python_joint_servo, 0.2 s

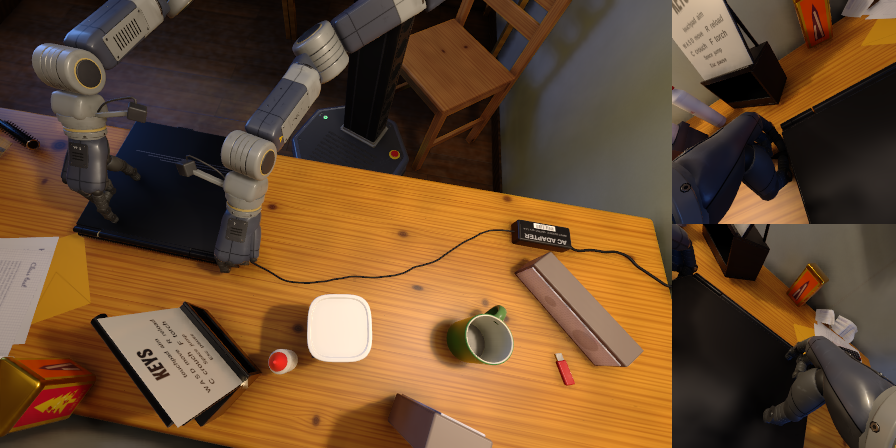R joints 11 75 -54 33 56 -58 -7, 741 -129 56, 0 0 -100, 93 37 0, 58, tips 14 -3 124, 15 96 125, 6 44 74, -10 41 63, -22 40 57. L joints -34 64 60 50 -54 -56 19, 707 114 3, 6 -14 -99, -92 -40 0, 0, tips 15 -36 106, 19 -54 108, 6 -46 62, -10 -44 56, -22 -41 51. Torso joints 445. Base. Camera 767 379 631, -34 -19 -92, -54 84 3
right.servo_j([0.193, 1.302, -0.948, 0.582, 0.980, -1.014, -0.131])
right.gripper.move(0.058)
right.move_thumb(0.014, -0.003, 0.124)
right.move_index(0.015, 0.096, 0.125)
right.move_middle(0.006, 0.044, 0.074)
right.move_ring(-0.010, 0.041, 0.063)
right.move_little(-0.022, 0.040, 0.057)
left.servo_j([-0.585, 1.113, 1.047, 0.881, -0.944, -0.975, 0.332])
left.gripper.move(0.000)
left.move_thumb(0.015, -0.036, 0.106)
left.move_index(0.019, -0.054, 0.108)
left.move_middle(0.006, -0.046, 0.062)
left.move_ring(-0.010, -0.044, 0.056)
left.move_little(-0.022, -0.041, 0.051)
torso.move(0.445)
base.move(0.000, 0.000, 0.000)

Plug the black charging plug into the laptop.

right.servo_j([0.193, 1.290, -0.949, 0.575, 0.980, -0.999, -0.138])
right.gripper.move(0.061)
right.move_thumb(0.016, -0.006, 0.124)
right.move_ring(-0.010, 0.041, 0.065)
right.move_little(-0.022, 0.040, 0.059)
left.servo_j([-0.581, 1.125, 1.036, 0.844, -0.959, -0.969, 0.363])
left.move_thumb(0.022, -0.056, 0.092)
left.move_index(0.023, -0.036, 0.095)
left.move_middle(0.006, -0.046, 0.063)
left.move_ring(-0.010, -0.043, 0.056)
